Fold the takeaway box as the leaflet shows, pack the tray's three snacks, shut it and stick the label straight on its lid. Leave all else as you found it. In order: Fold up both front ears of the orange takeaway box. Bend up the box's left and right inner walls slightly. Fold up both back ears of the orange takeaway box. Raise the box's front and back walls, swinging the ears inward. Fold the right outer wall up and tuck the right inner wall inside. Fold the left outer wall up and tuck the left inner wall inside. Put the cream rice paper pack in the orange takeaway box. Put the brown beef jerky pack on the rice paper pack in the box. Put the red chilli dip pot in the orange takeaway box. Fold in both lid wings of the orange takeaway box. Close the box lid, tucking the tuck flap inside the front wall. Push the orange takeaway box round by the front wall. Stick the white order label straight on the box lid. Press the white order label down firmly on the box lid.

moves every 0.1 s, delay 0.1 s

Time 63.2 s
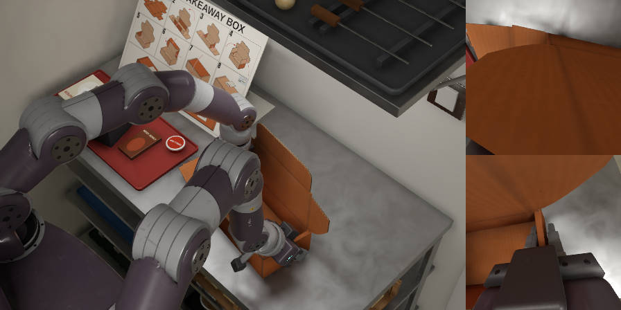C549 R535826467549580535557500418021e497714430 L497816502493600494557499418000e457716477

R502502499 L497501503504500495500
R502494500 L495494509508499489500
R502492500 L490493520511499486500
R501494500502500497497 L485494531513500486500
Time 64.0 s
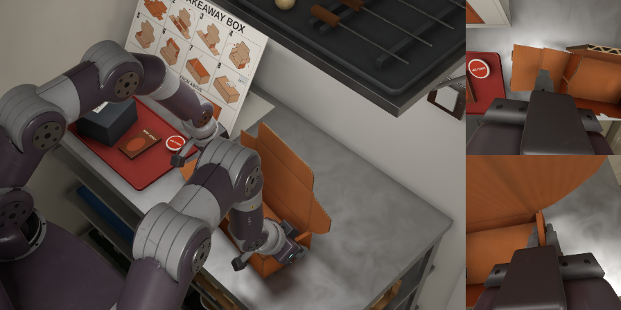C549 R536824468551579536558500418015e496712429 L489814522524595521559503419000e442705481

L483498536514497490500
R500499499500500500497 L482499535514496491500
L484503526507498492500
L490508513498500493500e490510516
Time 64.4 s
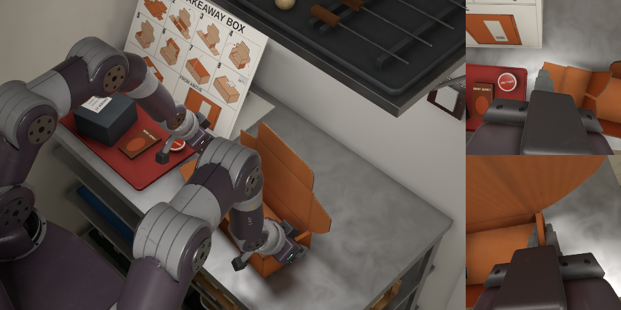C549 R536823468550579536558500418014e496712429 L482814537536584540563510423000e436708486

R500500499 L496510505493502492500
L497512503490503491500
L497515502488503489500
L497513502488503489500e488518524
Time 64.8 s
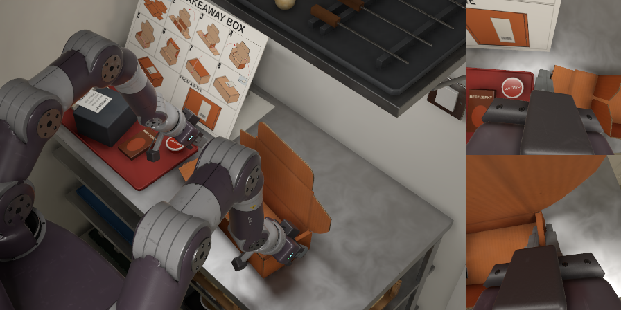C549 R536824468550579536558500418014e496712429 L480819541547583530562493421000e433711498

L497510502491503491500
L497506501494502494500
L499503500497501497500
L500501500499500499500
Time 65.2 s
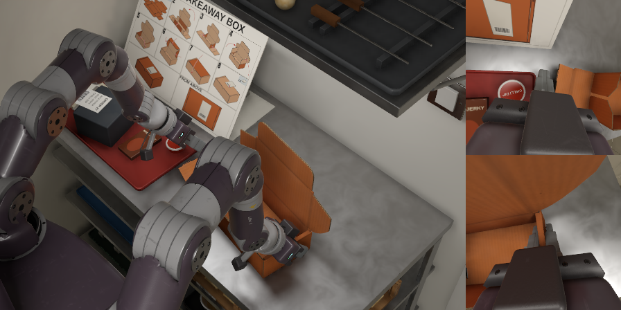C549 R536823468551579536558500418014e496712429 L479823542557580518557476421000e429717503

L500500499499500499500
hold
hold
hold
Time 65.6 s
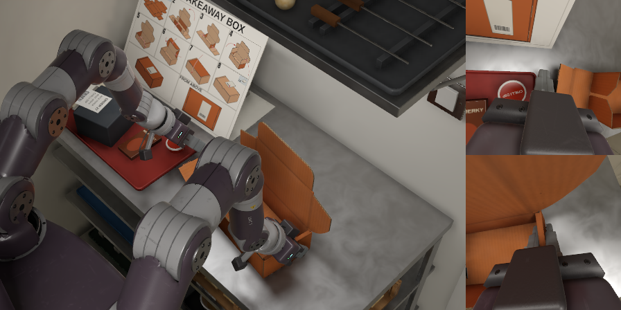C549 R536824468550579536558500418014e496712429 L479824542558580516557475422000e429717503

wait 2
R500499497 L502498497
L503498496
R500499497
hold
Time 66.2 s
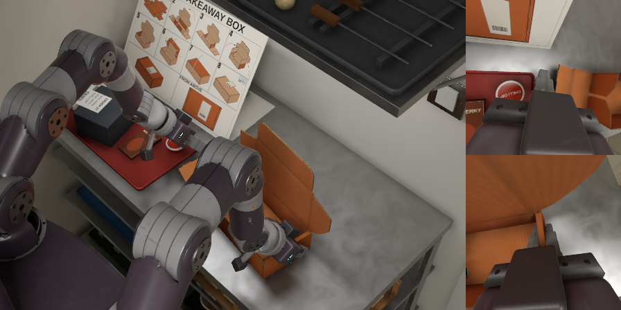C549 R536823467550579536558500418014e496712429 L480823542558580516557475422000e430717503

hold
L503504497
L507509495500501499500
L507507493
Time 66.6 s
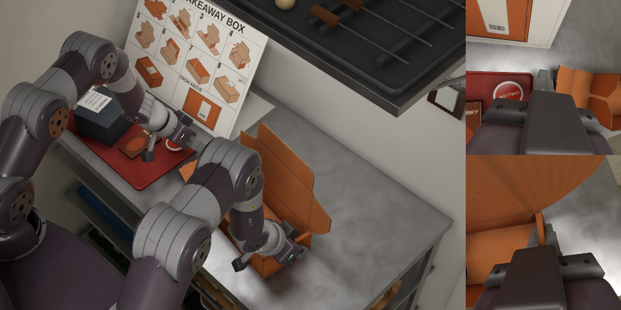C549 R536823467550579536558500418014e496712429 L481826541559579516556474421000e431719503

L506500492
L506488491
L507479488500500500511
L509476485499500499500
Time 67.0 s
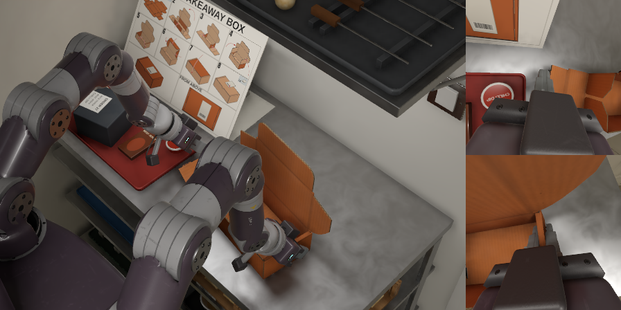C549 R536823467551579535557500418014e496712429 L484821538559579516556474421010e433715500

L511479481497501498514
L513480481495501497500
L514481480494500496513
L514484480494500496500
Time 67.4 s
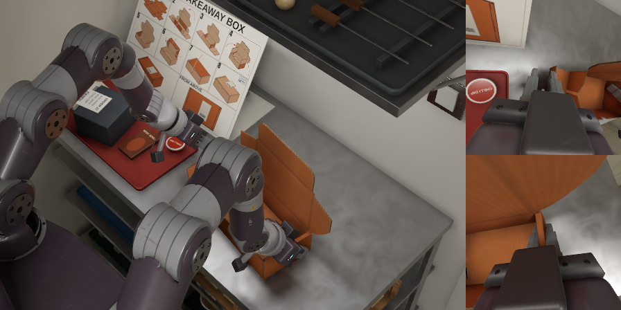C549 R536824467551579535557500418014e496712429 L490813530562577511555467423037e434707496

L514488479494500496514
L515493477494500496500
R499499499 L516497476495501496500
L516501476496501496500
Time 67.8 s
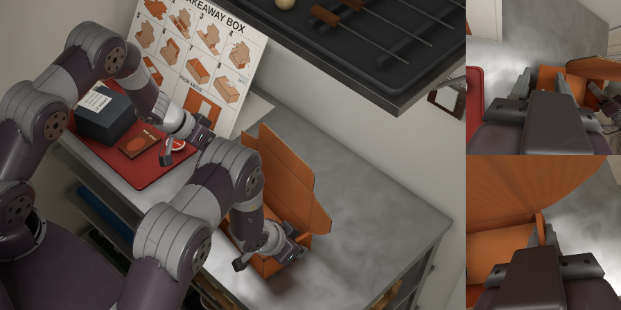C549 R536824467551579535557500418014e496712429 L496810520567574505553458426050e438705493

L515503477496500497495
L514503479
L512503481
L511505481500501500500
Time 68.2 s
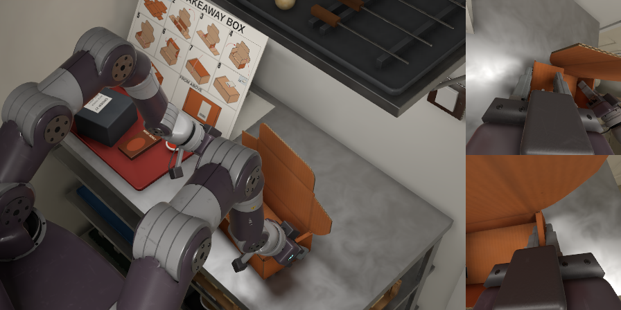C549 R536823467551579535557500418014e496712429 L502810512569573503552454428045e442706489

L512505484502501501496
L510504487505500503500
L507504490508500506495
L503506494512500508500
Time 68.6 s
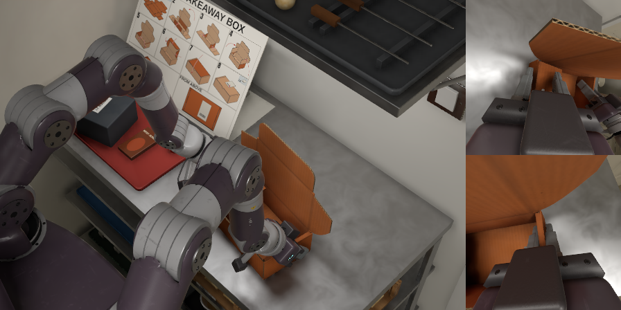C549 R536824467551579535558500418014e496712429 L507813506565576507553462425037e447706483

L500508499514500510495
L498511501515500511500
L498512502515500511495
L496510504513500510500
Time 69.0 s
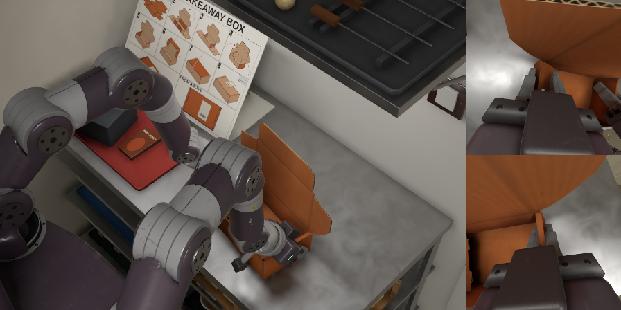C549 R536824467551579535557500418014e496712429 L507817506553581525557487419028e451708475

L495509505511499508500
L496508506509499503500
L497510506506500498500
L497512505
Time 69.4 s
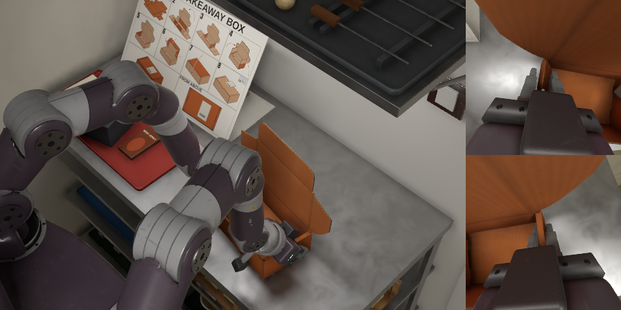C549 R536823467550579535558500418014e496712429 L506820508550579535557500418028e452712473

L497513504
L498513502501499500495
L498511501
L498509501500500500497
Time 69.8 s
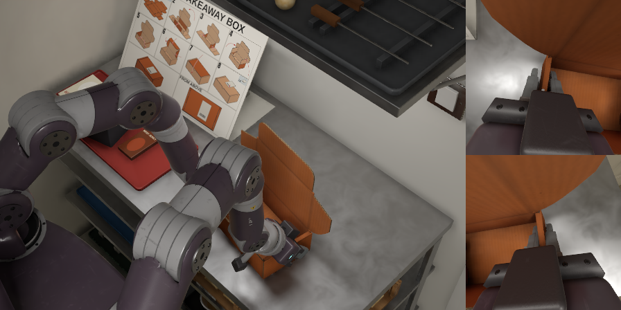C549 R536823467551579536558500418014e496712429 L506825509550579536558500418024e453716474

L498511501500500500500
hold
hold
L498499501
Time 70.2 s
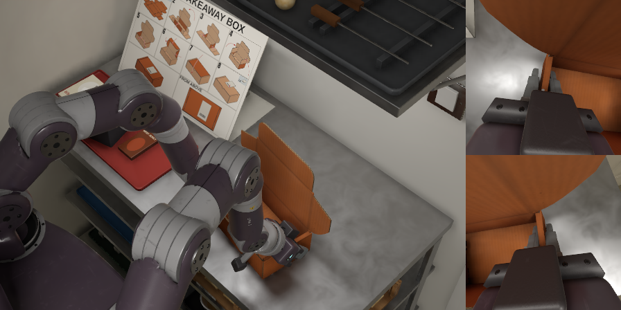C549 R536823467551579535557500418014e496712429 L506826508549580535558500418021e454716474

L498491502
L499489502
L500490501501500498497
hold
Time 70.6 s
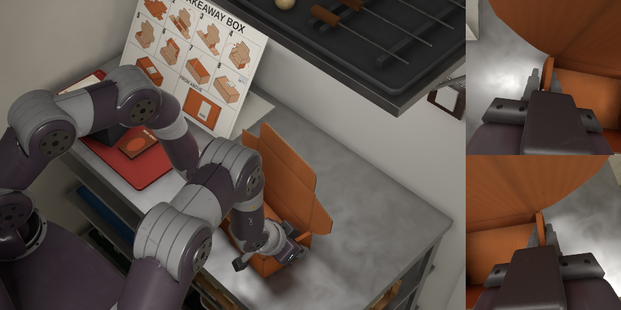C549 R536823467550579536558500418014e496712429 L505823509550579535558500418019e453713473

L499498500501500499497
L499500500
L500500501500500499497
L500500501
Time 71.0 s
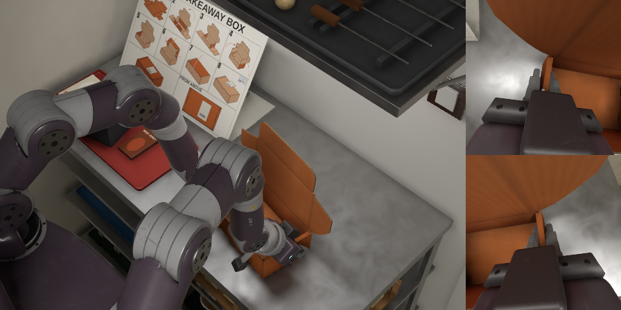C549 R536823467550579536558500418014e496712429 L506823509550579536557500418015e453714473

L499501501500500500497
L498504500
R500500498500500500507 L498506501500499500497
R501500499 L499507501
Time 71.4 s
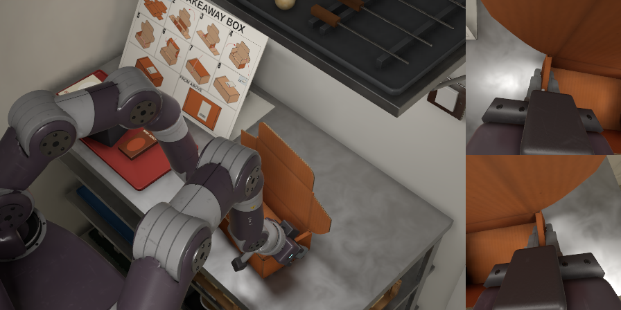C549 R536824467550579535557500418021e496712429 L506824509550579536558501418013e453715473

R501501500 L499510500500500500500
R501505501 L499512500
R501507501 L499512500500500500510
R501507501 L499512500500500500507
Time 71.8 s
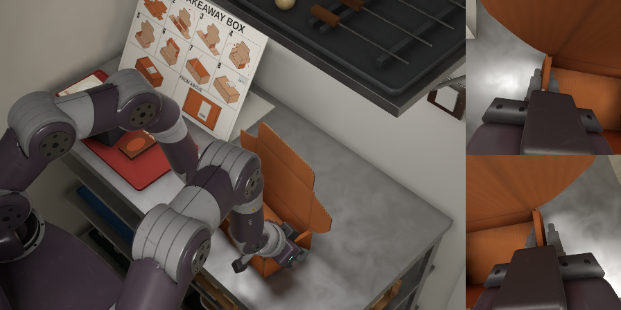C549 R536825467550579536558500418021e497714429 L506825509550579536558500418019e453716474

R501508501 L499512500
R501508500 L499511501
R502507500500500499505 L500509501502500498505
R502498500 L500500501502500498500
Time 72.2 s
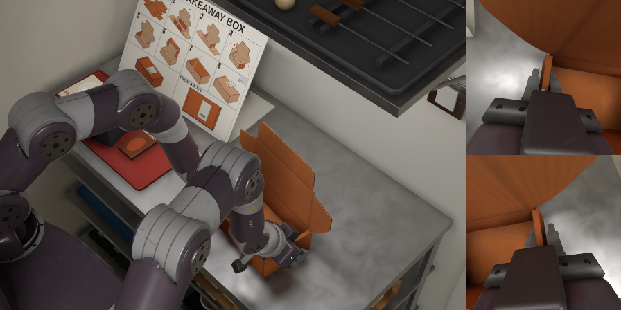C549 R536825467549580535558501418024e497714429 L505826509549580535558500418025e454717474

R502486501500500498505 L500489501501500498505
R502470501 L500472501
R498459498 L499458499
R491456493 L492456494
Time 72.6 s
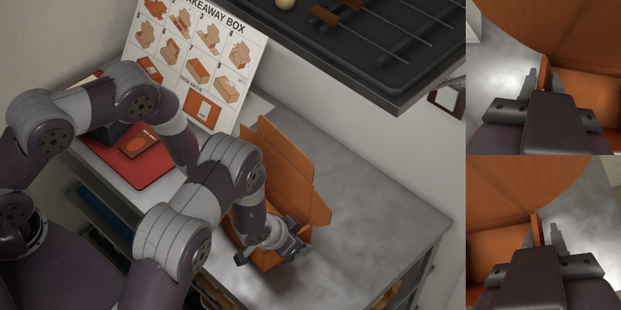C549 R536815467550579535558500418030e495704426 L505816509550579535558500418030e450707472

R486461490 L486460490
R484472488 L484471489501500500500
R485483489500500500503 L485483489501500500503
R489491492 L489491492500500500500
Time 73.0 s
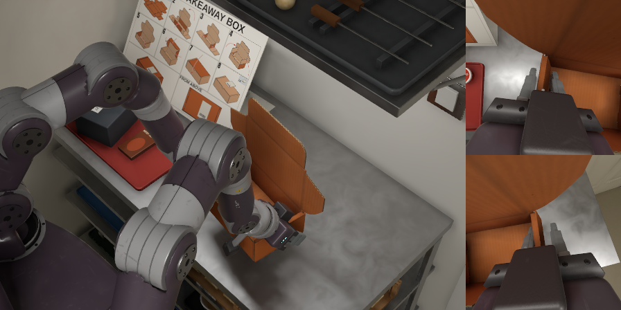C549 R530802462551579536558500418033e489692420 L499803504550579536558501418030e444695468

R494496495 L494495496
R497498497 L497497498
hold
hold
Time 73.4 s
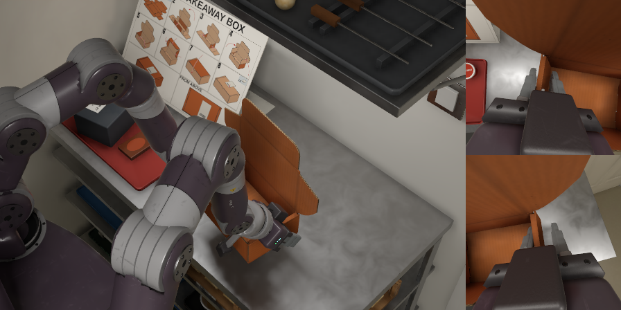C549 R528801461550579535558500418033e488691420 L497802503550579536558500418033e443694467

hold
R499499499
hold
hold
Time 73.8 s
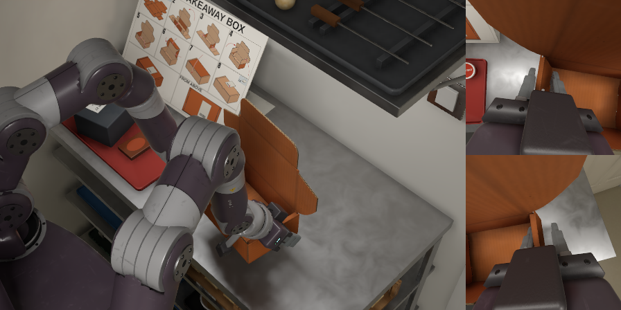C549 R528801461551579535558500418033e488691420 L497802503550579536558500418033e443694467

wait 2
L498499500
L497500501
L497500502
L497500501
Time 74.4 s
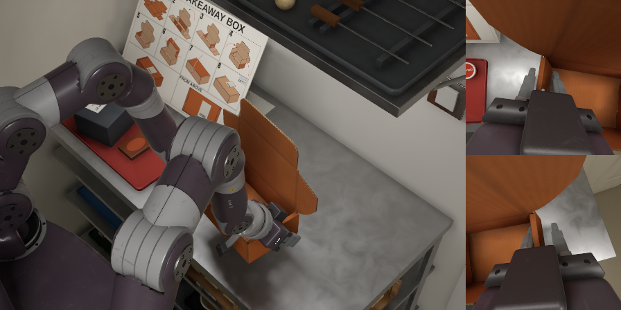C549 R528801461550579535558500418033e488691420 L497802504550579536558500418033e443694467

hold
hold
R504509501500498500500 L501510499500498500500
R508520504500496500500 L502521499500495500500
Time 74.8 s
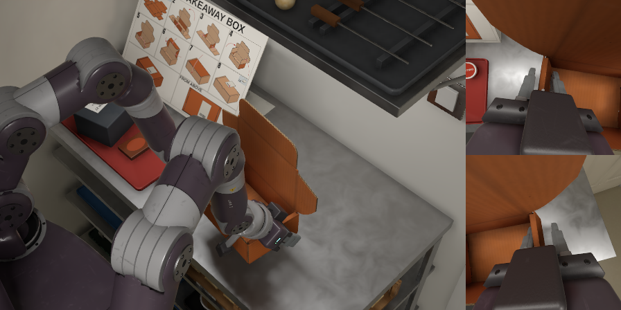C549 R528801462550579536558500419033e489692420 L497802504550579536558500419033e444695468

R510524505500495500500 L503525499500495500500
R510524504501495500500 L503524499501495500500
R509523504501495500500 L501523498501495500500
R507522503500495500500 L500521498500495500500
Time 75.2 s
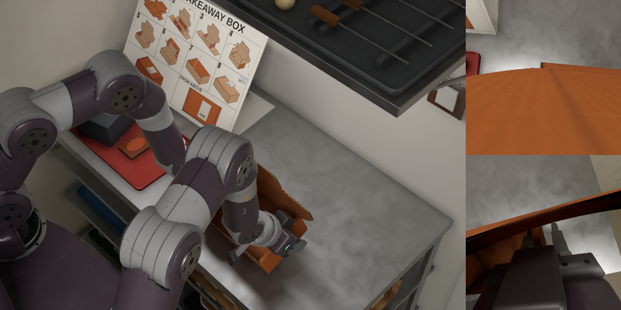C549 R533812464548579539564500423033e495702423 L498814504547579540564500423033e450705468

R505520502500496500500 L500519499
R502517500 L500516499500499500500
R500514499 L499513499
R499510500 L498509499500500500497
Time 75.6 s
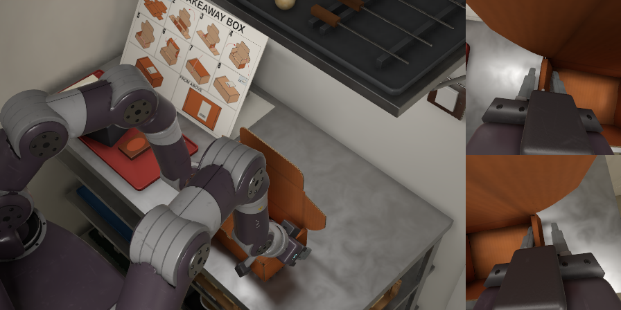C549 R535821465546579541567500426033e498709425 L499822504545579541567500426033e453711469

R497503504500498500500 L497502500500498500500
R496496508500497500500 L495496501500497500497
R497495506 L496494501
L498496500500499500497
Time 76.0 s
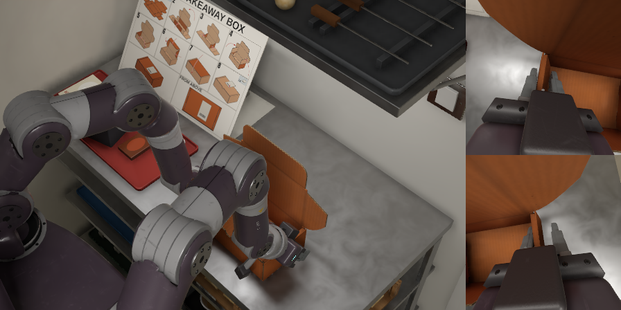C549 R534821467545579542569500428033e497710426 L497823504544579542569500428027e453711469

hold
L500499500501500500497
L500500500
L499500499500500500497
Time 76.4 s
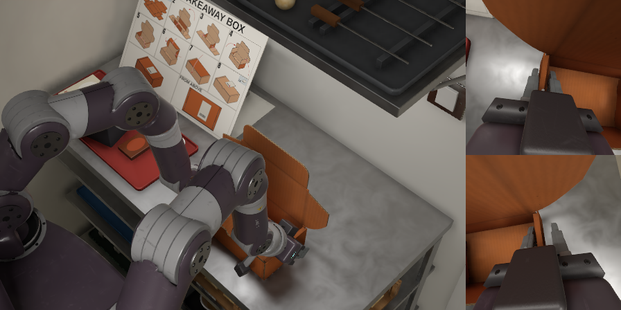C549 R534821468545579543569500428033e497710426 L497822504544579543569500428022e453711469

L499500499
L499500499500500500497
L499500499
L500501499500500500497
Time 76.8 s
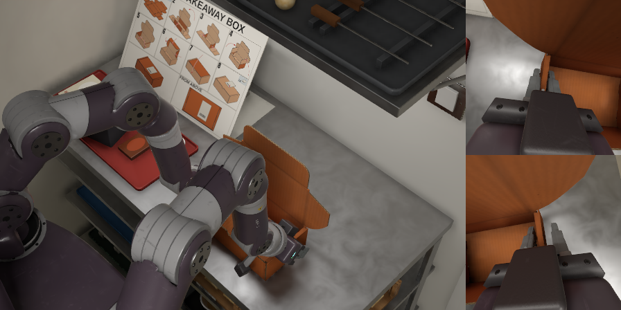C549 R534821468545579543569500428033e497710426 L497823504544579543569500428016e453712469

L500504500
L499507500500500500497
L498509499
L498512499500500501497
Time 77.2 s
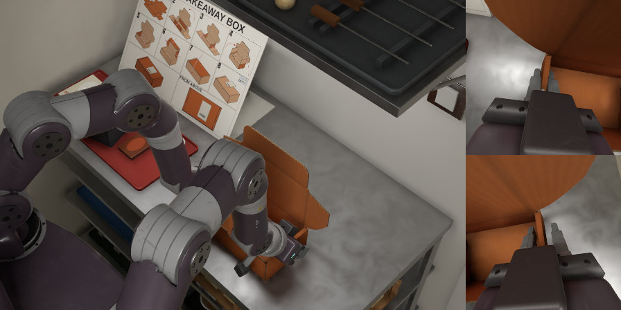C549 R534821467545579543569500428033e497710426 L498824504545579543569500428014e453713469

L499511499
L499511499500500500507
L499511499
hold
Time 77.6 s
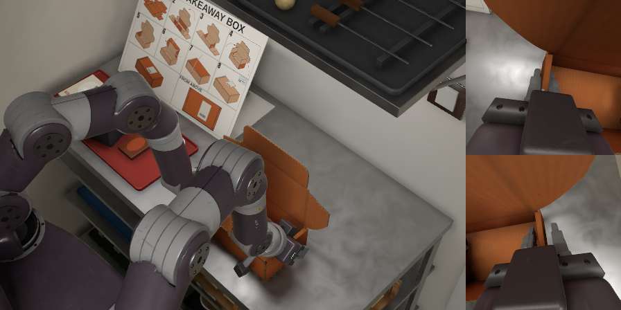C549 R534821467545579543569500428033e498710426 L497826504543580542570500428021e454714470

L499509500
L499508500
L499503500
L499497500
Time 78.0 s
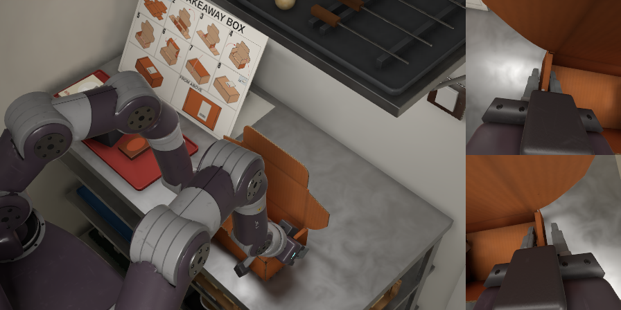C549 R534821467545579543569500428033e497710426 L497826504543581541569500428021e454714470

L500491500
L500487500
L499490499
hold
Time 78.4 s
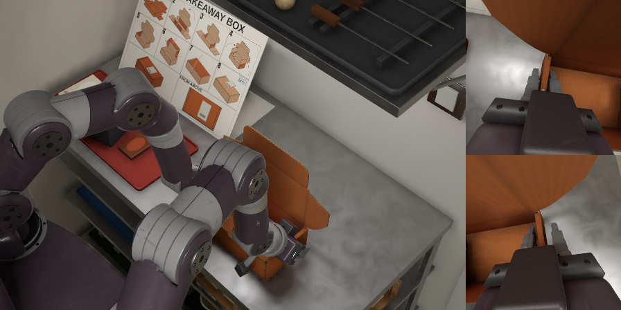C549 R534821468545579543569500428033e497710426 L497823504544579542569500428021e453711469

hold
L500499500
hold
hold
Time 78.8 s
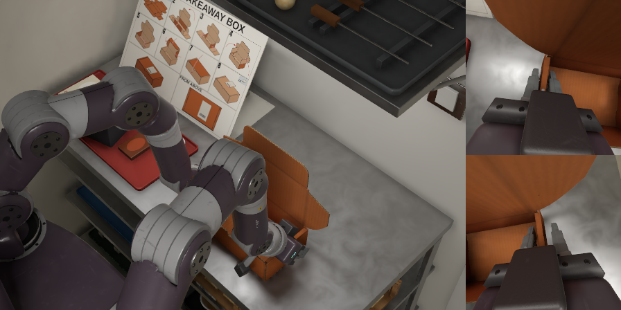C549 R534821468545579543569500428033e497710426 L497822504544579543569500428021e453711469

hold
R499499500
R499499500
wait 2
R501485501 L500485501500500500513
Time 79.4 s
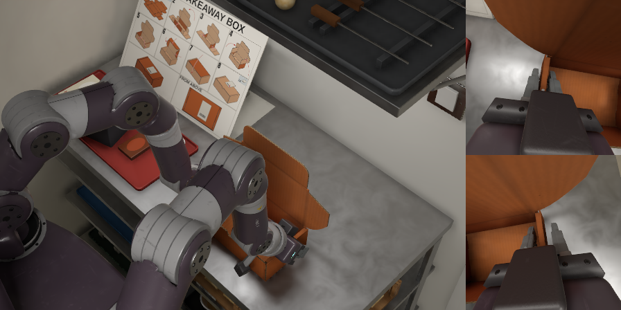C549 R534821468545579543569500428033e497710426 L497822504544579543569500428021e453711469

R501471502 L500471501
R496462497 L496462496
R490460491 L490460490
R486469486 L486469486
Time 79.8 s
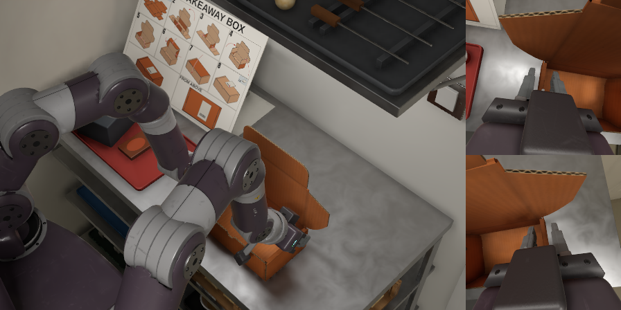C549 R532806467545579543569500428033e493697421 L496807503544579543569500428034e447697465

R485481485 L485481486
R489490489 L489490490
R495495495 L495495494
R498498498 L498498497
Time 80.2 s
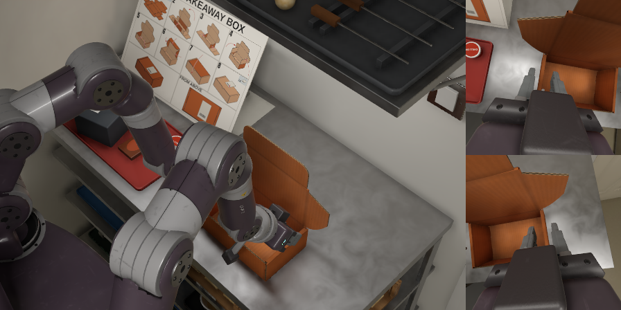C549 R528801462545579543569500428033e490691417 L491802498544579543569500428034e444692462

L499498499
hold
R498498499
hold
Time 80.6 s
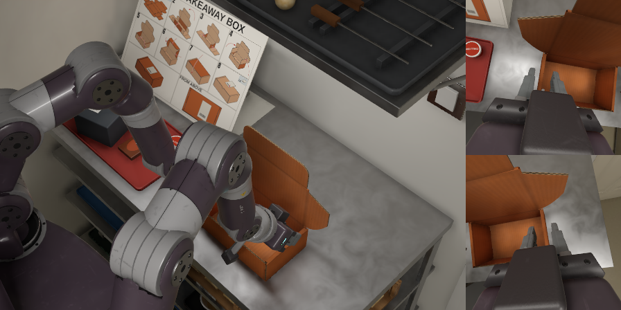C549 R528801462545579543569500428033e490690417 L491802498544579543569500428034e443691462

R499499499500499500500
R500500499
hold
B500501500
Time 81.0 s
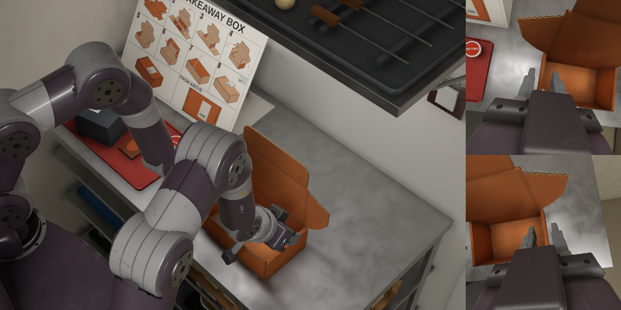C549 R528801462544579543570500428033e490690417 L491802498544579543569500428034e443691462

L499499499 B500509500
B501524500
B501539500
B501548501
